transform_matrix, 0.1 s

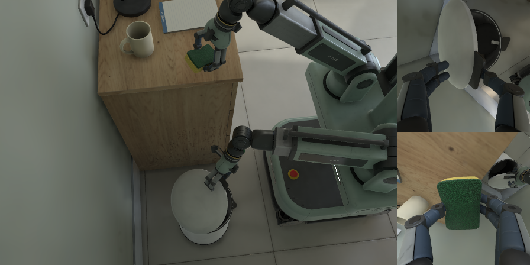R 585 -158 889, 37 1 -93, -47 86 -18, 49, tips 0 -35 146, 12 31 147, -12 31 147. L 568 121 513, 34 29 -90, -77 -47 -44, 54, tips 0 36 145, 12 -35 146, -12 -35 146. Camera 656 497 1735, -3 -43 -90, -99 11 -2
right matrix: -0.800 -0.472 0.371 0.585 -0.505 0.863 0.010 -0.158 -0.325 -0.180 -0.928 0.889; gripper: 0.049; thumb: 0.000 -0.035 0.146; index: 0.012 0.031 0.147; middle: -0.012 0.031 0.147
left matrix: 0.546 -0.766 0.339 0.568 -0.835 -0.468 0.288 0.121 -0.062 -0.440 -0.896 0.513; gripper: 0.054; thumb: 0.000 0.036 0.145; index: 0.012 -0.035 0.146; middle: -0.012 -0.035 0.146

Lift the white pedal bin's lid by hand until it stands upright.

right matrix: -0.797 -0.470 0.380 0.589 -0.499 0.866 0.025 -0.131 -0.341 -0.170 -0.925 0.887; gripper: 0.034; thumb: 0.000 -0.031 0.146; index: 0.012 0.027 0.146; middle: -0.012 0.028 0.146
left matrix: 0.477 -0.823 0.308 0.608 -0.879 -0.441 0.184 0.141 -0.016 -0.358 -0.934 0.560; gripper: 0.039; thumb: 0.000 0.027 0.144; index: 0.012 -0.028 0.146; middle: -0.012 -0.028 0.146
